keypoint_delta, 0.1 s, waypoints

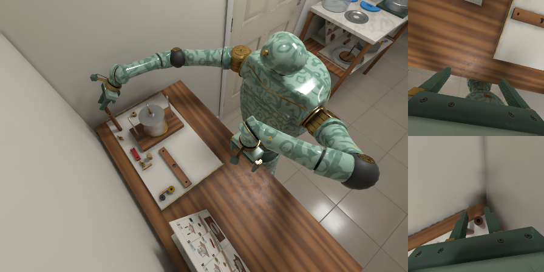R -531 816 648, -66 70 -28, -38 1 92, 36. L 139 757 327, 1 100 0, -61 0 79, 110. Base. Camera 1004, -2 87 49, 100 2 0

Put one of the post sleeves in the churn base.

R501499500499500500499500500 L500500500500501500499500499 B500500500
